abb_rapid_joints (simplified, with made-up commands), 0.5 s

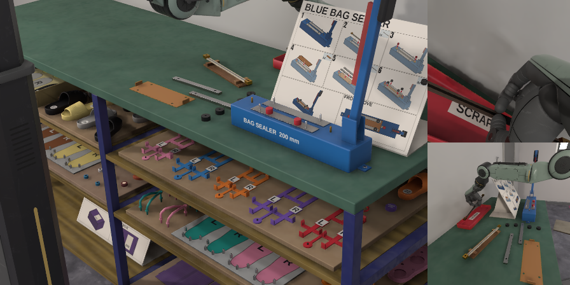R joints 5 41 52 -14 -56 5, 840 -103 88, -1 -19 -98, 99 -17 2, 0, tips 22 42 128, 25 66 132, 8 54 76, -13 52 68. Torso joints 715. Base. Camera -673 -1318 795, 59 66 -46, 73 -68 -5
MoveAbsJ [5.0,41.4,52.3,-14.2,-56.4,5.1], v10, fine, tool0;
g_MoveTo 0.0;
Set_thumb [22.4,42.2,128.4];
Set_index [25.2,66.0,131.8];
Set_middle [8.3,54.1,75.5];
Set_ring [-13.5,52.0,67.6];
Set_torso [715.5];
Set_base [0.0,0.0,0.0];

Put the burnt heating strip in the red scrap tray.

MoveAbsJ [5.3,40.9,52.7,-14.1,-55.6,5.0], v10, fine, tool0;
g_MoveTo 0.4;
Set_thumb [23.9,47.6,125.4];
Set_index [26.1,61.4,129.3];
Set_middle [8.3,54.1,76.3];
Set_ring [-13.4,52.0,67.5];
Set_base [0.1,0.0,0.0];
